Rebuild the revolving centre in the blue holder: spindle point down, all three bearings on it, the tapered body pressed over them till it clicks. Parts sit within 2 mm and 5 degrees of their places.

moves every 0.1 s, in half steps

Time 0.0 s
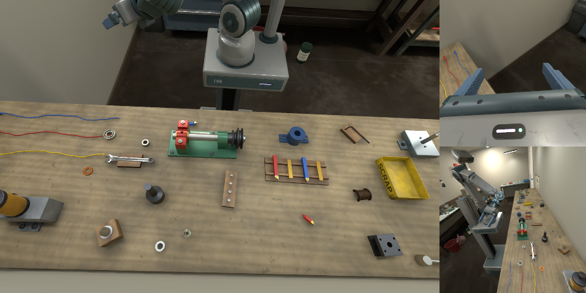C561 R435587408431553550560503580110e500508448

hold
R500500498
R496496493498498500500e507498496
R495490483496494501500e517496495
R490484469496488501500e527492491
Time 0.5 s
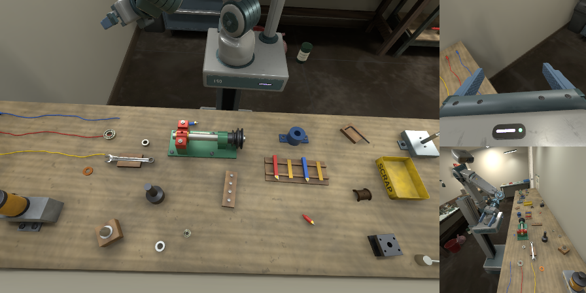C561 R435586406430553548559505581110e501507448

R487478456496484499500e535490483
R482472440494478499500e546488475
R481468424494472501500e553490467
R480464408496466503500e557492456
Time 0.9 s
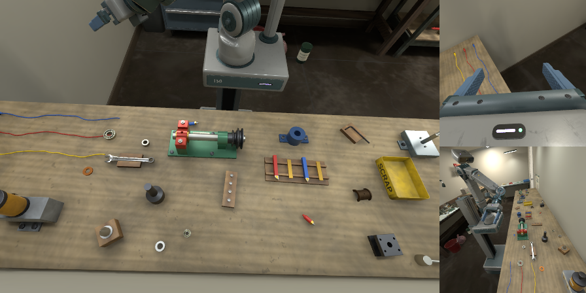C561 R431581394424555535546508589110e511505442

R479464392499460504500e559496446
R479466374501454506500
R482472359507448505500
R485484342511442506500e542510412
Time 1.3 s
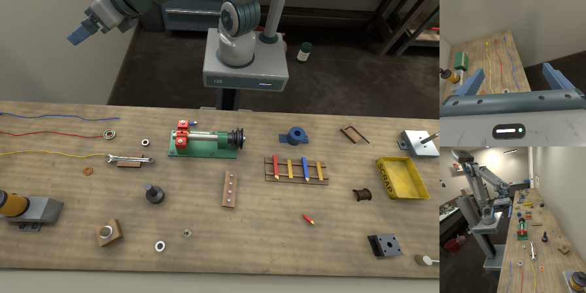C561 R427574369415552509515507599110e523505427

R489502331515438505500e528518403
R490524327519436502500e516528395
R495546322521432502500e503538391
R500572325520430500500
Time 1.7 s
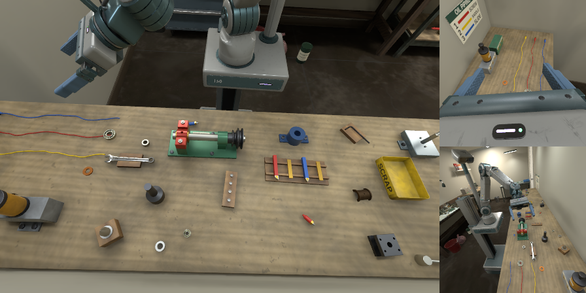C561 R425579333417551477470494595110e527511405

R504594334520432498500
R504612348518432496500
R510624365513434493500
R512628385508438490500e439568416
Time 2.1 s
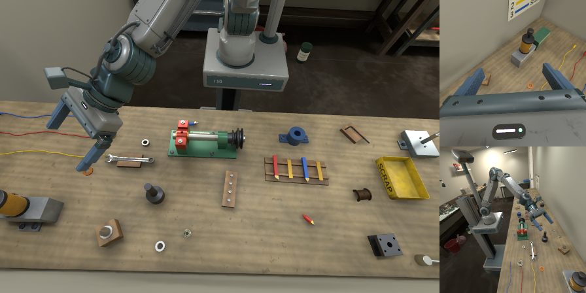C561 R426601301437558448429484569110e519523383

R513626404504442489500e427568431
R511616422498446490500e424568444
R513606440494452489500e426568456
R513590455490460490500e429562469
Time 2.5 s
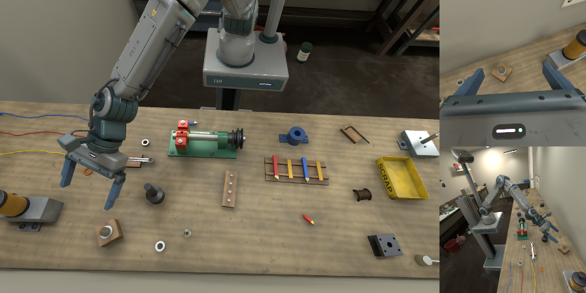C561 R429626283465562429408490537110e503538371

R510574467488466490500e435556478
R507558476488474492500e444548485
R505544483489480494500e455540491
R504532489491486496500e466530494
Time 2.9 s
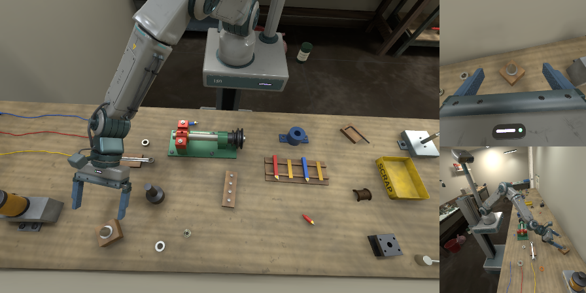C561 R430639278483557419402498519110e491548367

R501520496493490497500
R502508498
hold
hold
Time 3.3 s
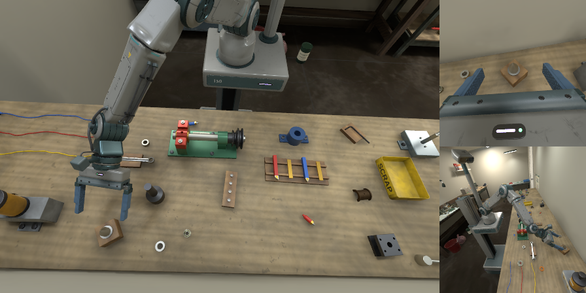C561 R430642277488554417401500514110e488551367

hold
hold
R498512492500500498460
R496524482500500498460
R495532476500500500460
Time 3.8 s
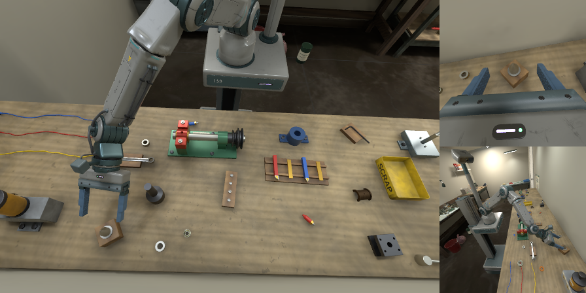C561 R430643276488554417401500514089e487553366

R497530476500500500482
R499530476
R495530474
R495530476
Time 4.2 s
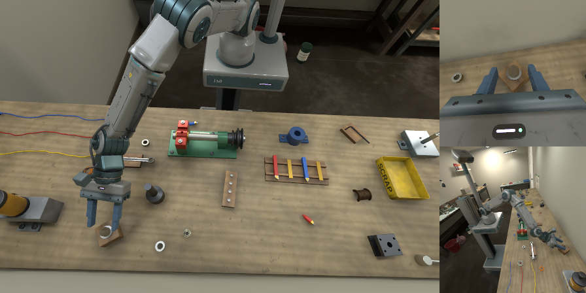C561 R429651270488555417401501514056e486561362

R498524480
R500512488
hold
hold
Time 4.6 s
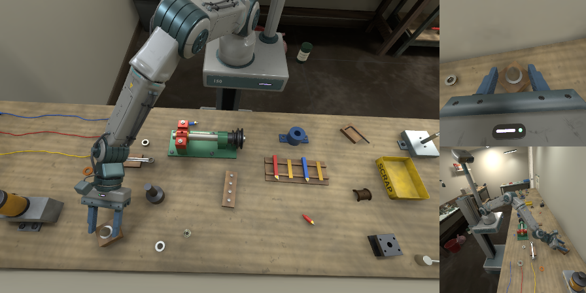C561 R429654267488554417401501514056e485565361

hold
R500500500500500500460
R500500500500500500460
R500500500500500500460
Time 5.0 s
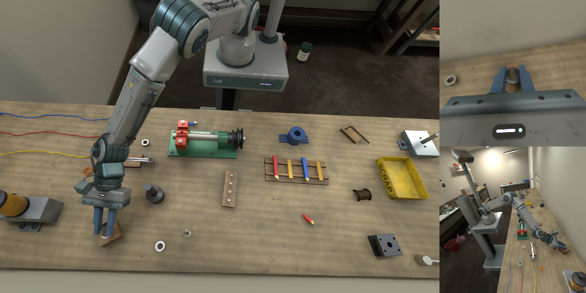C561 R429654267488554417401501514023e485565361

R500500500500500500477
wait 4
R500480500
R500460500
R500444502500502498500
